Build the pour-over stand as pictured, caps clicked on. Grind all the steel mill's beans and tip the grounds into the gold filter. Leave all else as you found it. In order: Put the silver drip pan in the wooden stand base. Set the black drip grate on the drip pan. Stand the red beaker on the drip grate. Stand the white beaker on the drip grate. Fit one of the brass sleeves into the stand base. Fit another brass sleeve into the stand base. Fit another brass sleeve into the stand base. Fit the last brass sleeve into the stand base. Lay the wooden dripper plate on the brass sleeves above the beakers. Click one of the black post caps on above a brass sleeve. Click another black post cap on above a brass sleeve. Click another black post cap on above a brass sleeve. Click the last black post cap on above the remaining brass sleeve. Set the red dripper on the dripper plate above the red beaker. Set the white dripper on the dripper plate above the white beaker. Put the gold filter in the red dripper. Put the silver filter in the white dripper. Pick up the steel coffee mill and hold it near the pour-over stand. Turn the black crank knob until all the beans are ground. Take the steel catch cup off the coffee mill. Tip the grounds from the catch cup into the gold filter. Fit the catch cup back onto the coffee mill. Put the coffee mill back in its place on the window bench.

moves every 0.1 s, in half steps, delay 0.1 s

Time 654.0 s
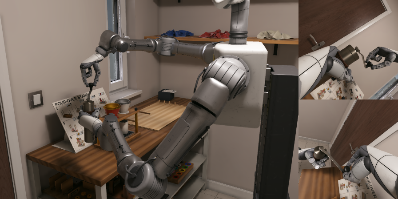C515 R431565585500600500407500464009t516533634i517566636m507548567r489547560e527527644 L432589567498479598598518505000t518459621i522454599m506467591r491472580e497609442

Lt510454477r501483472
Lt510453475
Lt509456478
Lt510455477
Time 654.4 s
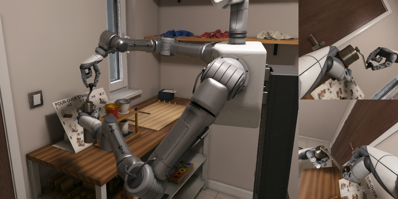C515 R430565585501600500407501463009t516533634i517566636m507548567r489547560e527527644 L431589567498479598598518506000t518459621i522454599m506467591r491472580e497609442

R505498497 Lt510454476
Lt510453475
Lt509456478
Lt509455478
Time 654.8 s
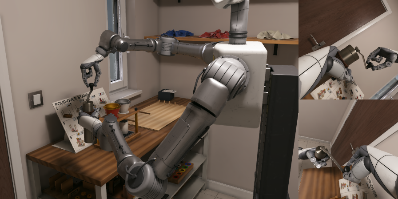C515 R430565585501600500407501463009t516533634i517566636m507548567r489547560e527527644 L431589567498479598598518506000t518459621i522454599m506467591r491472580e497609442

Rt502516495i503483494 Lt510454477
Rt501507498i501492498 Lt510453475
Rt500499500i499500500 Lt509456478
Lt510455477
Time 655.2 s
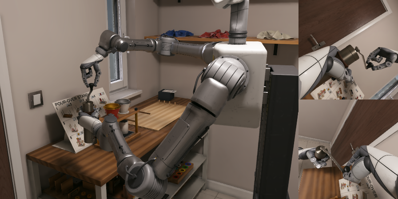C515 R431565585501600500407501463009t516532634i517567636m507548567r489547560e527526644 L431589567498479598598518506000t518459621i522454599m506467591r491472580e497609442

Ri500500499 Lt510454476
Rt500499500i500500499 Lt510453475
Rt500498500i501501500 Lt509456478
Rt499495500i500506500m500500502r500499502 Lt509455478
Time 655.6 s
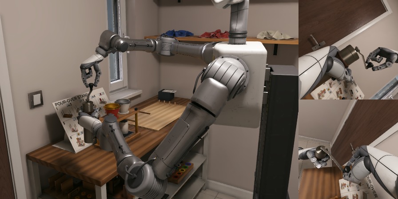C515 R431565585501600500407501463012t515531634i516569635m507548567r489547560e527527644 L431589567498479598598518506000t518459621i522454600m506467591r491472580e497609442

Ri500506500r500498505 Lt510454476
Rt500498500m500498508r500499506 Lt510453475
Ri500501500m499498508r500499506 Lt509456478
R502496498502500502500m499499508r501499505 Lt509455477
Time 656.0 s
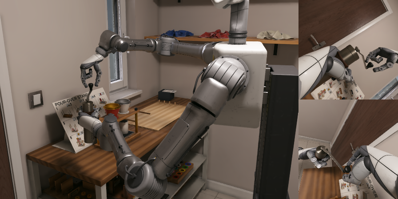C515 R431565585501600500407501463019t515527634i516575636m507548571r489545565e527527644 L431589567497479598598517506000t518459621i522454600m506467591r491472580e497609442

R500492498505500505500t500501500i500499500m500501505r501498505 Lt510454476
R500492498505500505500t501504500i500496500 Lt510453475
R503494496i500495500 Lt509457479
Rt501504500i500495500 Lt509455478
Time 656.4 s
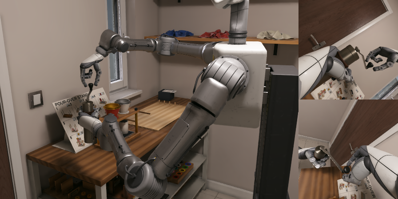C515 R430564585498600503407499463015t515529634i517573636m507547580r490543571e527526644 L431589567497479598598517506000t518459621i522454600m506467591r491472580e497609442

Rt501503500i500494500 Lt510454476
Rt500503500i500494500 Lt510453475
Rt500501500i500497499 Lt509456478
Rt500508498i501491497m500500499r500501498 Lt509455477i500498457
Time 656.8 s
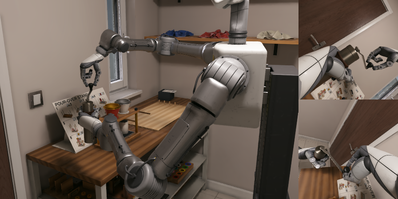C515 R430564585498600503407499463011t515531634i516569636m507547580r490543572e527526644 L431589567498479598598517506000t518459621i522454600m506467591r491472580e497609442

Rt501515496i502485495m500500496r500500497 Lt510454476
Rt502518494i503483494r500500497 Lt510453475
Rt501518494m500500497r500500497 Lt509457479
Rt501518494i503482494m500500497r500500497 Lt509455478
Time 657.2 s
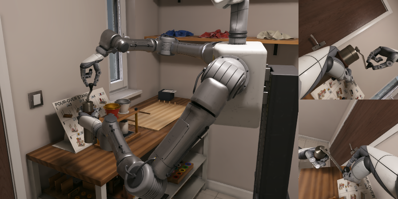C515 R430564585498600503407499463009t516533634i516568635m507548577r490543569e527526644 L431589567498479598598517506000t518459621i522454600m506467591r491472580e497609442

Rt502518495m500500497r500500497 Lt510454476
Rt501518495m500500497r500500497 Lt510453475
Rt501518495m500500497r500501497 Lt509456478
Rt501518494m500500497r500501497 Lt509455477r501483471
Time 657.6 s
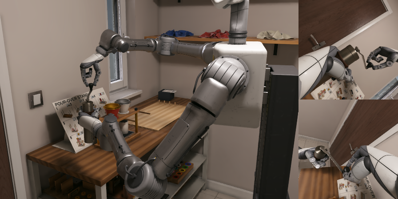C515 R430564585498600503407499463009t516533634i517568635m507548573r490544565e527526644 L431589567498479598598517506000t518459621i522454600m506467591r491472580e497609442

Rt501518494m500500497r500501497 Lt510454476i499498457
Rt501518494m500500497 Lt510453475
Rt501518495m500501498r499501499 Lt509457478
R502498498t501518495r499502499 Lt509455478
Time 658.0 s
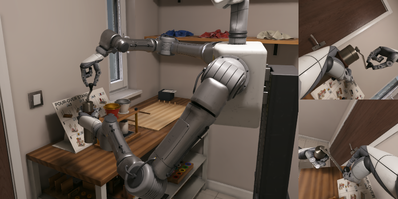C515 R430564585498600503407499463009t516533634i517568635m508548569r490545561e527526644 L431589567498479598598517506000t518459621i522454600m506467591r491472580e497609442

R503498496t501518495 Lt510454477
Rt501518494 Lt510453475
Rt501518494 Lt509456478
Rt501518494 Lt509455477
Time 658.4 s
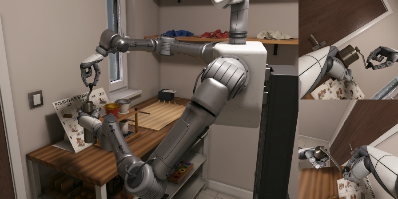C515 R430564585498600503407499463009t516533634i517568635m508549568r489547560e527526644 L431589567497479598598517506000t518459621i522454600m506467591r491472580e497609442

R502498498t501518494 Lt510454476
R514500498t501518494 Lt510453475
R549502499t501518494 Lt509456478
R591504492t501518495 Lt509455478
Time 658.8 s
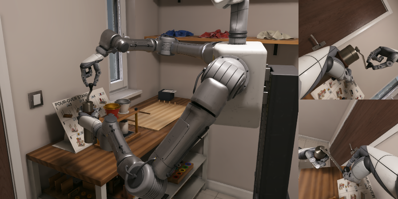C515 R432564585498600503407499463009t516533634i516568635m508549568r489547560e529526646 L431589567498479598598517506000t518459621i522454599m506467591r491472580e497609442

R629504462t501517495i503481494 Lt510454476
R643502424t501517495 Lt510453475
R624502382t501518494e489500492 Lt509456478
R587504351t500518494e439498455 Lt509455477
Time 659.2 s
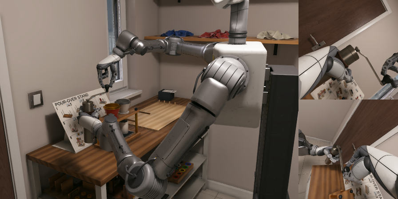C515 R457565575497600503407498464009t516533634i516568636m508549568r489547560e536527651 L432589568498479598598518506000t518459621i522454599m506467591r491472580e497609442

R538504330t500517494 Lt510454476
R497504323t500517494 Lt510453475
R453502331t501518494 Lt509457479
R417500351t501519494 Lt509455478
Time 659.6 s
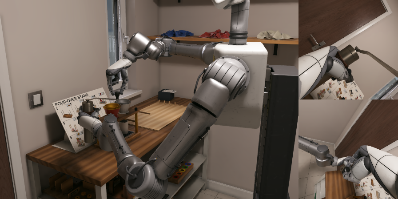C515 R463566540498600503407500464009t516532634i516567635m508549568r489547560e513527628 L431589567498479598598517506000t518459621i522454599m506467591r491472580e497610442

R380496383t501519494i503483494e423496373 Lt510454476
R355496422t501519494e445496389 Lt510453475
R337496469t501519494e461498408 Lt509456478
R331496513t501519494 Lt509455477
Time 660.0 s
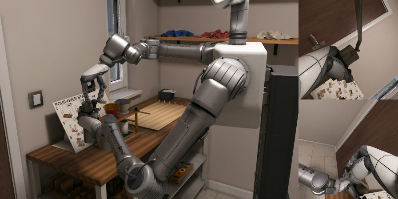C515 R441566519500600504407501463009t516532634i517567635m508549568r489547560e501526608 L431589566498478598598517505000t518459621i522454599m506467591r491472580e497610442

R337494563t501519494 Lt510454476
R358494603t501519494 Lt510453475
R390494639t501519494 Lt509457478
R428494664t501519494e512504537 Lt509455478
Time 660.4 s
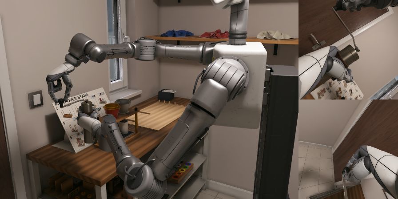C515 R405566531500600503407502463010t515532634i517566635m508549568r489547560e497526596 L431589567499478598599516505000t518459621i522454600m506467591r491472580e496609442

R475494678t501520494e523502575 Lt510454477
R519494678t501519494e543504611 Lt510453475
R566494666t501519494 Lt509456478
R605498642t501518494 Lt510455477
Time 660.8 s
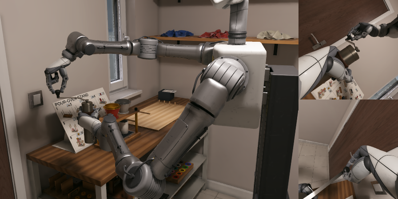C515 R401565566498600503407500463009t516532634i517567635m508549568r489547560e506526619 L431590567498479598599516505000t518459621i522454600m506467591r491472580e496608442

R639498608t501519494 Lt510454476
R662498569t501519495 Lt510453475r500483472
R675500523t501518495e611498605 Lt509456478i500498457
R674502478t501517495e591492573 Lt509455478
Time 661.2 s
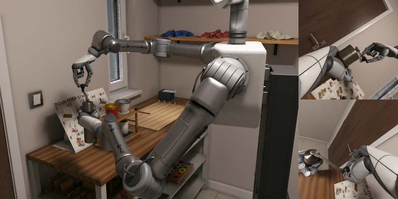C515 R425564585497600503407498464009t516533634i517568636m507549568r489547560e524528641 L432589568498480598598517505000t518459621i522454600m506467591r491472580e496608441

R661504429t501517495e552496538 Lt510454476
R637504390t500517495e507502505 Lt510453475
R603504356t501517494e455500468 Lt509456478
R564504335t500517494 Lt509455477
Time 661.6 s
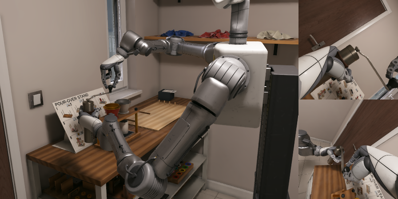C515 R460565570497600503407498464009t516533634i517568636m507549568r489547560e534527649 L432589567498479598598518506000t518459621i522454599m506467591r491472580e497609442

R517502324t501518494 Lt510454476
R474502327t501518495 L500498498498498498500t510453475
R431500341t501519494 Lt509457479
R395500368t501519494 Lt509455478i499498457
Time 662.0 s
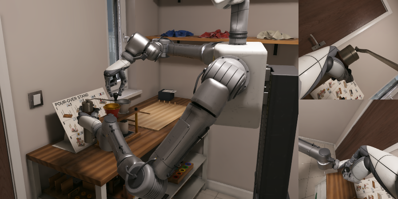C515 R462566540498600503407500464009t516532634i517567635m507549568r489547560e515528631 L431589567498479598598517506000t518459621i522454599m506467591r491472580e497610442

R363498405t501519494e436498381 Lt510454476r501483472
R345498448t501519494e455498399 Lt510453475
R334496497t501519494e470502419 Lt509456478
R336496542t501519494e482502442 L505498505t509455477
